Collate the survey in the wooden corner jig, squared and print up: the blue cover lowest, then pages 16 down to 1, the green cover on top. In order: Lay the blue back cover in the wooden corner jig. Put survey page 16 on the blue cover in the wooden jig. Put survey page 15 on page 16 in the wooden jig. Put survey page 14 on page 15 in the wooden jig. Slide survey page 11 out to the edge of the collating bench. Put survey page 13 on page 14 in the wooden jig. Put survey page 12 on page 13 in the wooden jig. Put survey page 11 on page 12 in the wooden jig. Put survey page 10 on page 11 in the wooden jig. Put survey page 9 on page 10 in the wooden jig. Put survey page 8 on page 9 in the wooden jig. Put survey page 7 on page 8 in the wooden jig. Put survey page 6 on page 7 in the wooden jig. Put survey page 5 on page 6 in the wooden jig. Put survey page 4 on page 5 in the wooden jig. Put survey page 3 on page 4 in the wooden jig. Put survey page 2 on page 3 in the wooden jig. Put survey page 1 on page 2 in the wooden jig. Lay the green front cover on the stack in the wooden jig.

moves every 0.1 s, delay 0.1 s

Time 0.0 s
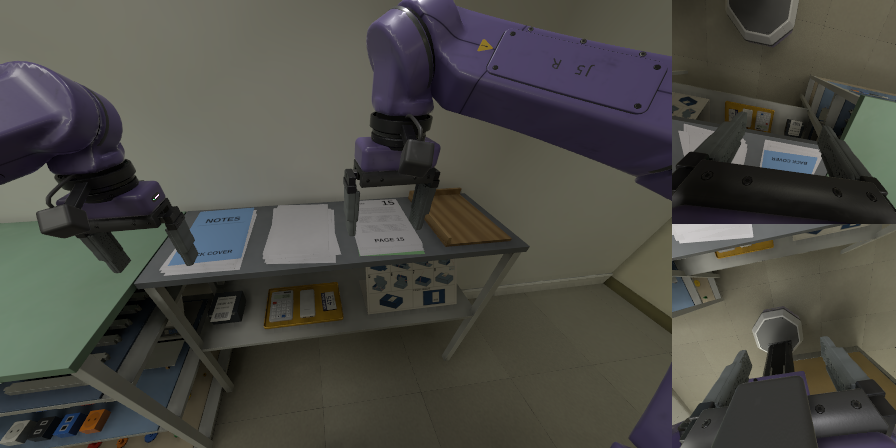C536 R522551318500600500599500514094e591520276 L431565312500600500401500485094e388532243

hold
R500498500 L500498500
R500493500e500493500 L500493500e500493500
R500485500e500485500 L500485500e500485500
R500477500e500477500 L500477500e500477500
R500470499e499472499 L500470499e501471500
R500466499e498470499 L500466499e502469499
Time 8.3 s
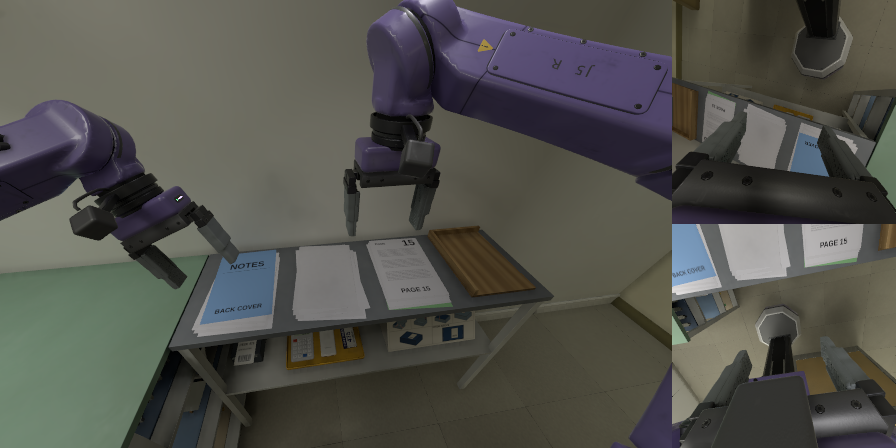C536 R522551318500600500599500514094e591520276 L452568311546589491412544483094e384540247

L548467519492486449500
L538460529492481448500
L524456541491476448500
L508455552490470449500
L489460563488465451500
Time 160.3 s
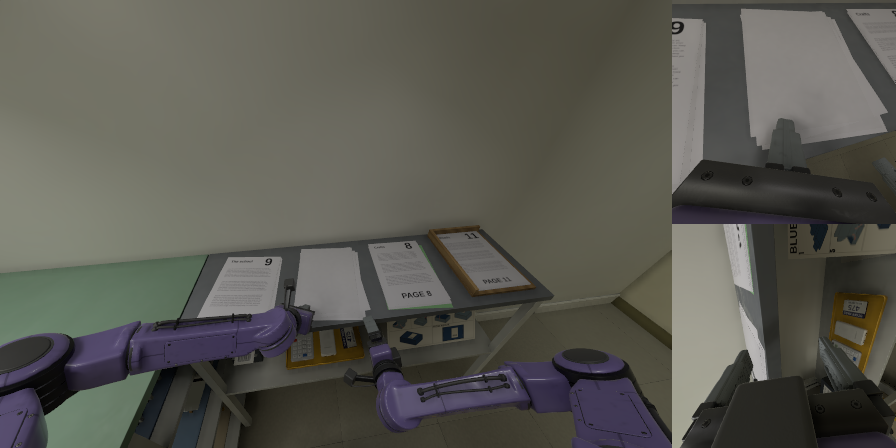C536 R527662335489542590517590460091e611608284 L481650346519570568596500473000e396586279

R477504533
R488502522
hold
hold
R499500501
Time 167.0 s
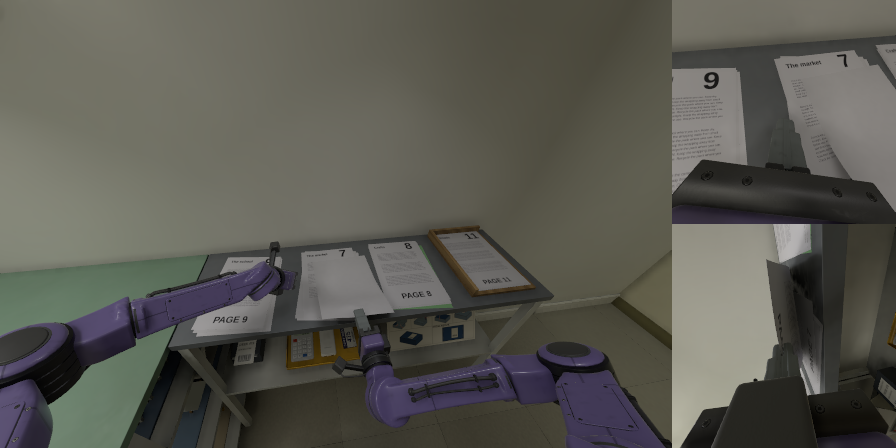C536 R519641341482511598502599489002e608608287 L467644373518571568597500475000e398583281

R504431529498513500500e489480519
R504431529496516500500
R505431528493519500500
R506432528491521500500
R508433526488522500500
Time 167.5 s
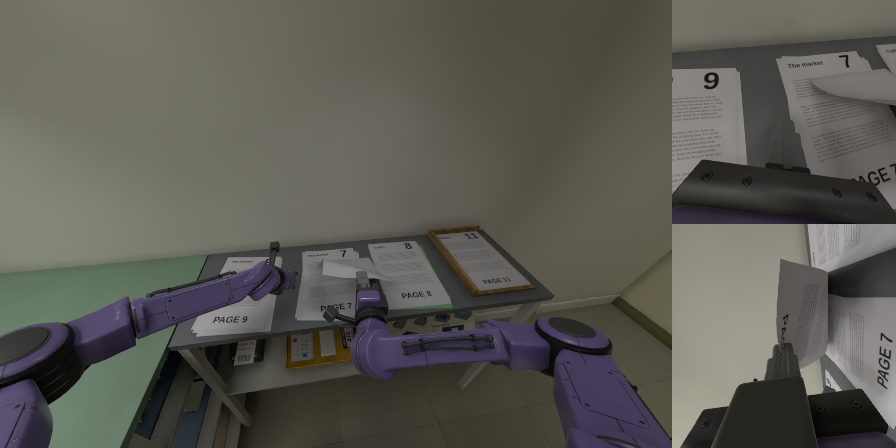C536 R521614353500514599500599486002e604600295 L467644374518571568597500475000e398583280

R510434523485522499500e468455529
R515434514481518495500e474446522
R520436504478512489500e486442513
R525443492475502480500e503443501
R528453485474493473500e515450492
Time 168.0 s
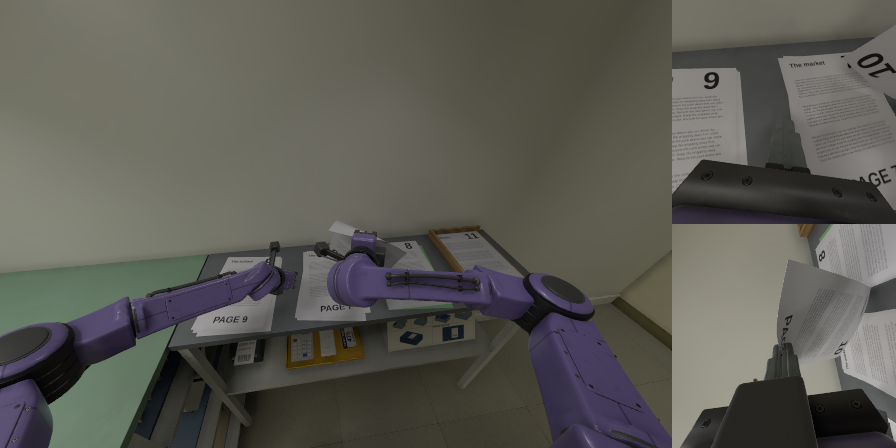C536 R526589361527533591499594467002e594582305 L467644373518572568597500475000e399582280

R529467485476487467500e520460487
R527477490478484463500e517469487
R524486497480483461500e513474488
R522491502481484460500
R520494505482484460500
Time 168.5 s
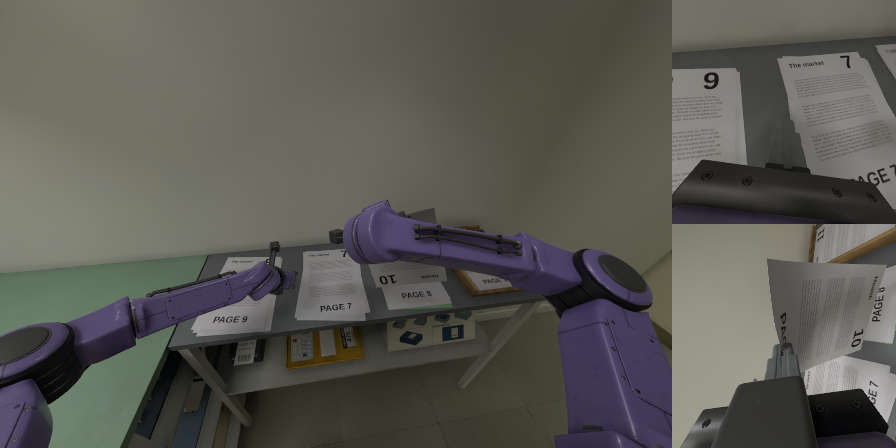C536 R536575357533547582541571443002e599566302 L467644374518571568597500475000e398582281

R520496506482485460500
R519497507482485460500
R519498509481485460500
R519499510480486460500
R518500511480486460500
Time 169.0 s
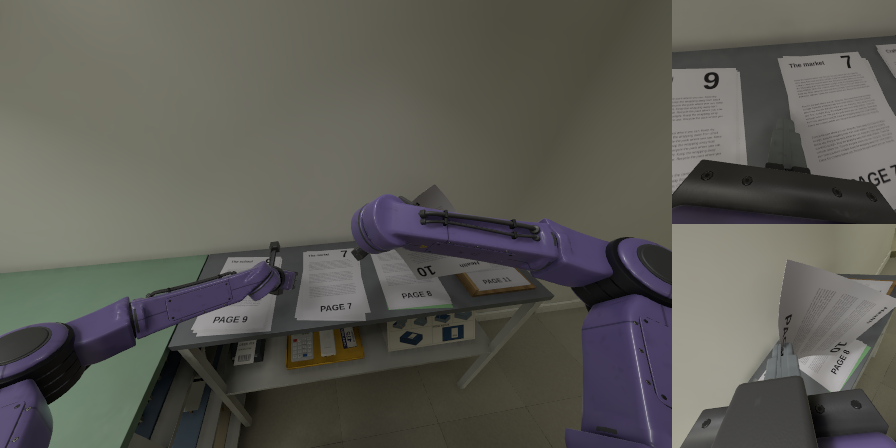C536 R544574359541547578580523444002e602557298 L467644374518571568597500475000e398582280

R518500511479486460500
R517500512478487461500e494470490
R518500512477488461500e491463487
R519500512477488461500e487459485
R520501512476488461500e484459484
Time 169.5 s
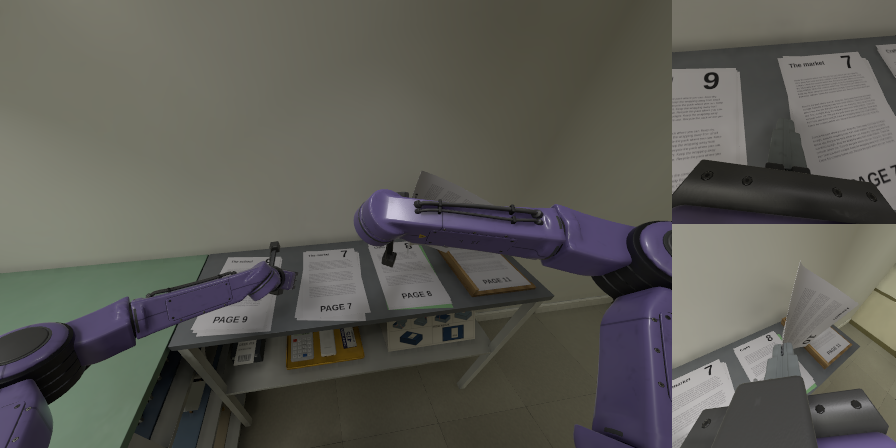C536 R550574364552543574585463462002e601547294 L467644373518571568597500475000e398582280

R522502512476489461500e481460483
R525503513476490461500e477461483
R527503514476490460500e468457481
R530505515477491458500e454452477
R536506516480492458500e440452476
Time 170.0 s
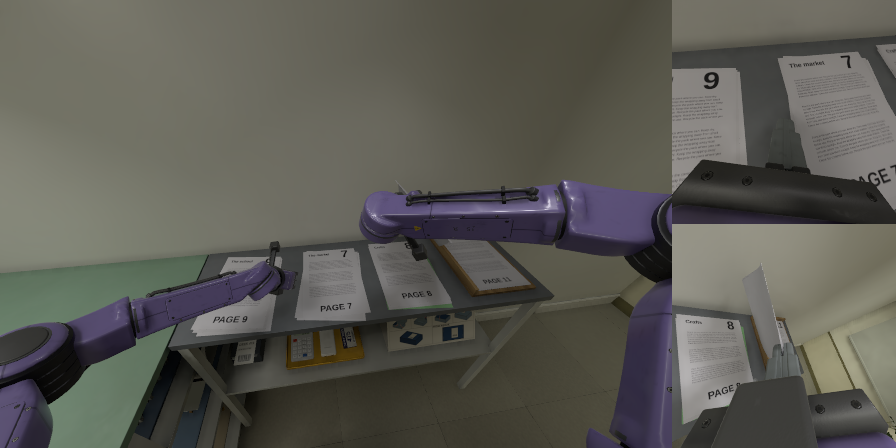C536 R559575369562536570555417493002e593532288 L467644373518571568597500475000e398582280

R546508517490495459500e435462481
R555510518501496462500e438478492
R562512520511493470500e458495504
R564512524516488478500e482508514
R564512528517483486500e507515517
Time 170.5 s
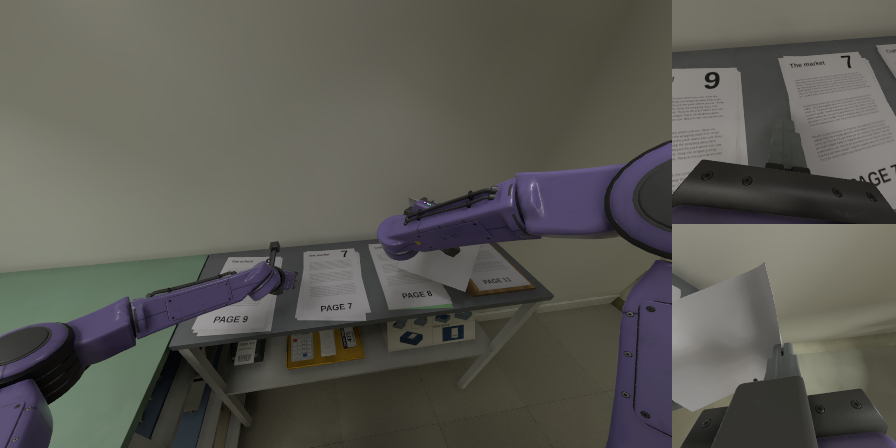C536 R577579376570508571505400506002e572519283 L467644374518571568597500475000e399582281

R562511531515479491500e525518516
R560510534511476495500e539520513
R559508536507474497500e548522508
R558507538504473498500e554524503
R558507538502472499500
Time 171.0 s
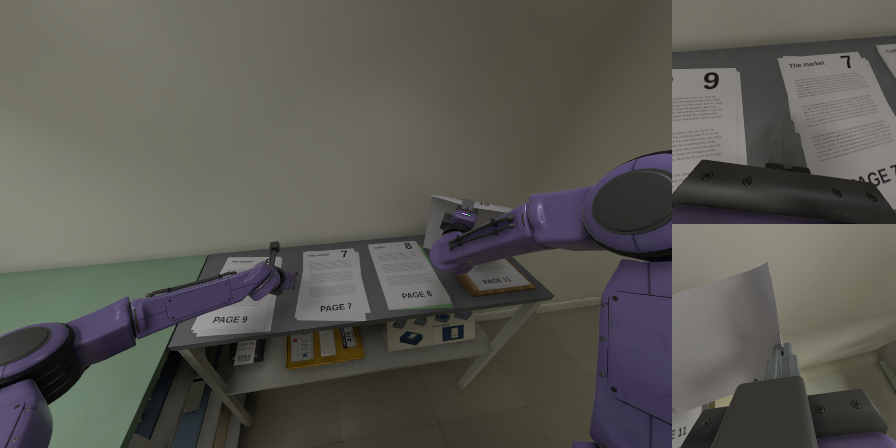C536 R601581388549484586492401487002e579525288 L467644373518571568597500475000e398582280

R557507538501472500500
R558507538500472500500
R558507537499473500500
R559508534498475500500
R556517523496480500500
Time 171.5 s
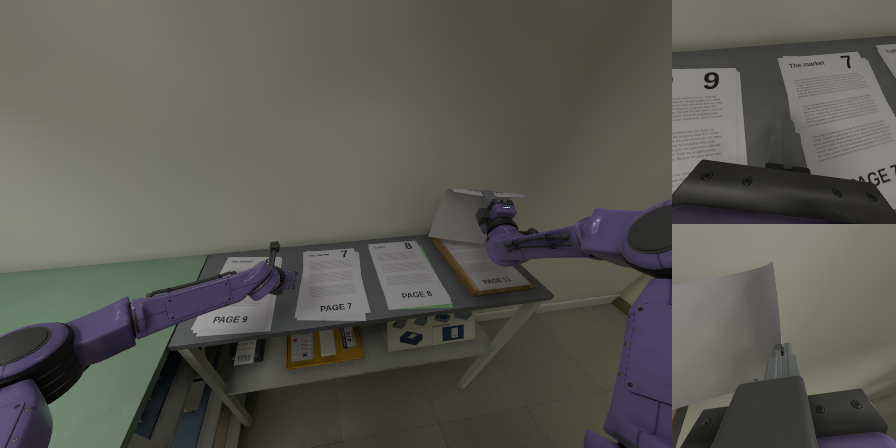C536 R623582404515481597497402481002e599538289 L467644373518571568597500475000e398582280

R550528508494484500500
R536539485493489500500e520530499
R523544464492493501500e521510487
R514546449492496501500e522497479
R510545442493497500500
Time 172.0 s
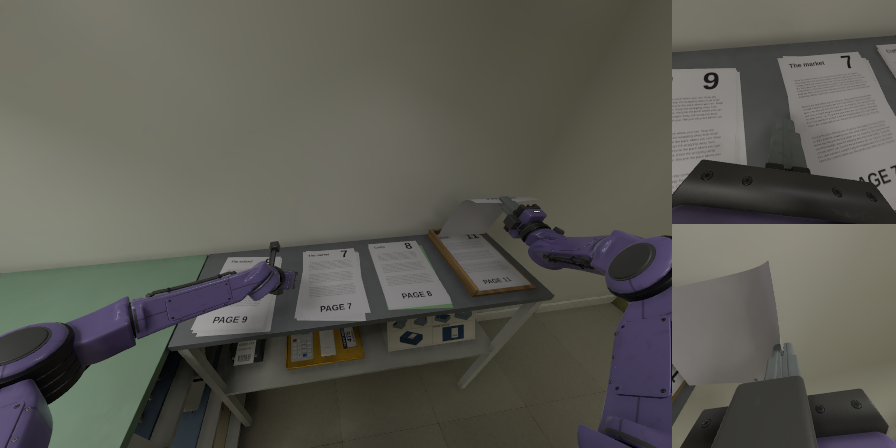C536 R641592406495488599500401488002e608552291 L467644373518572568597500475000e398582280

R507548441493497500500
R506552444493497500500
R506557448493497500500
R505561452493497500500
R504564456493498500500e517524492
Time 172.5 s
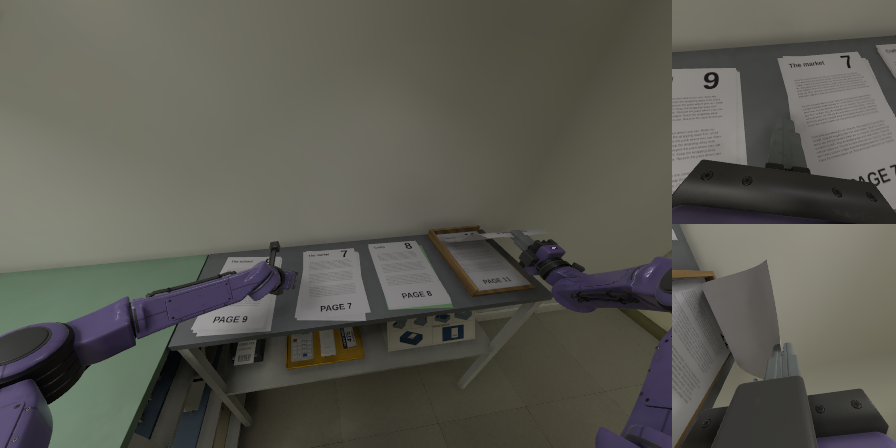C536 R645611385492497600499400497002e615551283 L467644373518571568597500474000e398582280

R504567460494499500500e518531492
R504568465495499500500e517538493
R504568469495499500500e515542494
R504557475
R503544481
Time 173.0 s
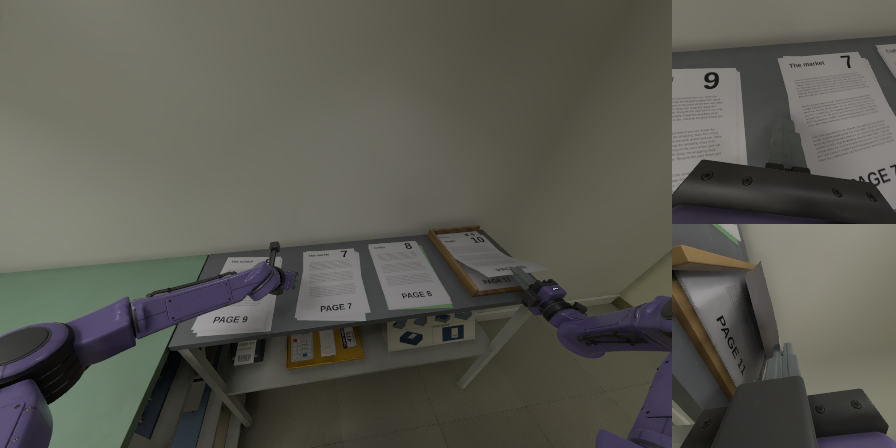C536 R646637370490505599499400505002e621563281 L467644373518571568597500475000e398582280

R502526488
hold
hold
hold
hold
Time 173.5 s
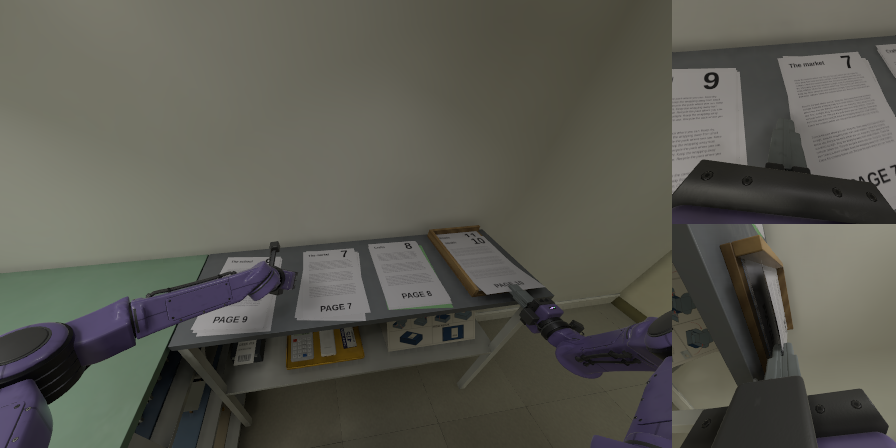C536 R647648365490507599499400507002e623571280 L467644373518571568597500475000e398582280

hold
R497500506
R494500513
R491500518
R491501519
R491500517
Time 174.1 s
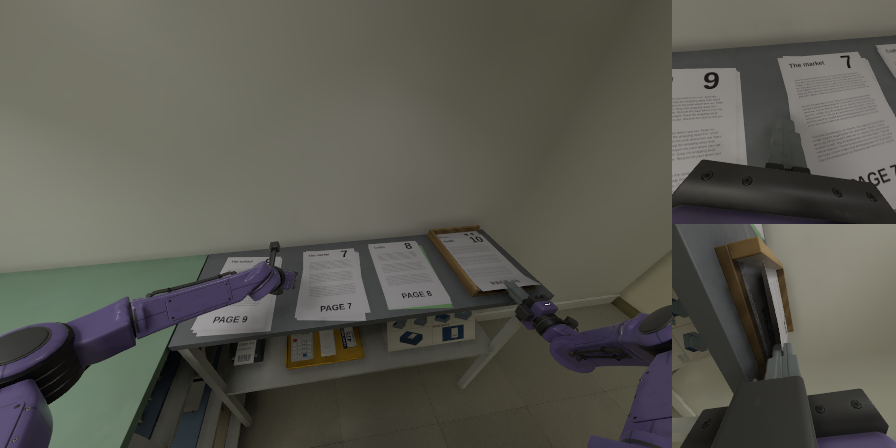C536 R645648368490507599499400507002e622572281 L467644373518571568597500475000e398582280

R492500513
R494500510
R496500507
R499500505
R500499503500500500511
